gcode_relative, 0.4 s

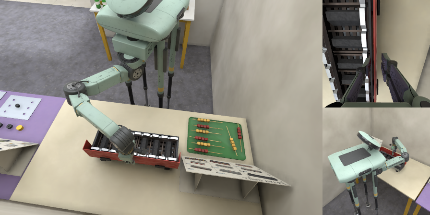R 681 233 156, -2 -1 -100, 96 27 -2, 26. Base. Camera 864 457 985, -52 -21 -83, -40 92 2

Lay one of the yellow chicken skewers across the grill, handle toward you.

G91 G1 X-10.2 Y7.7 Z49.4
